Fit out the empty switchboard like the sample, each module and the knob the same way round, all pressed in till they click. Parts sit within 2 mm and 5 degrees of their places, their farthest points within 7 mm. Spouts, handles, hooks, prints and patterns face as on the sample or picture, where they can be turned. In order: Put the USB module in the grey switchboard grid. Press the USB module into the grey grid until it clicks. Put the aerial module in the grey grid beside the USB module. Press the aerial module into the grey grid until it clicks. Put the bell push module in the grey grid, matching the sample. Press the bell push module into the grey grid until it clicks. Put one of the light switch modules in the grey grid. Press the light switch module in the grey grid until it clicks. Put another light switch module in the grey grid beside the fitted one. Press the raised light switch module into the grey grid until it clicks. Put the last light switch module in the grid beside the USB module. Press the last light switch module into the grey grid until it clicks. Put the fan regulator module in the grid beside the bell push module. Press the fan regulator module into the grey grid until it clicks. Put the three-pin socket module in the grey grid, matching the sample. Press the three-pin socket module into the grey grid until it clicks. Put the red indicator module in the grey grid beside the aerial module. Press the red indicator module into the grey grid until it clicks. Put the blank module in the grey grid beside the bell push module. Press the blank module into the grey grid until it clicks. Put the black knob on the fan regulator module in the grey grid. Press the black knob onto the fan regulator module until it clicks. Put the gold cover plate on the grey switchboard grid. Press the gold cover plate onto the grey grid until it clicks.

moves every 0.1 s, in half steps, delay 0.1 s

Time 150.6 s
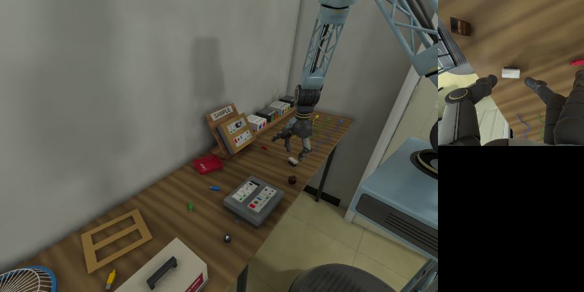C532 R589640458500600500458500591056t500459676i530624657m500539678r470625656e592462418

R500512500
R500524500500498500500t500502500m500498500
R500534500t500504499i500499501m500495499r500498502
R500538500500498500500t500502500i500501500m500498500r500500501
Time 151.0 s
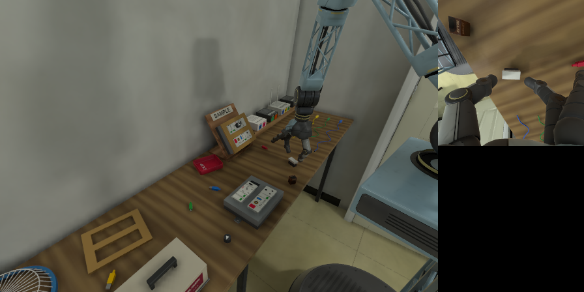C532 R589642458500600500457500590056t500460676i530624657m500538678r470625656e592463420

R501536499t500504500m500496500
R500528500t500505500m500495500
R501514499t500505500
R500504500t500503499i500499500m500495499r500500499
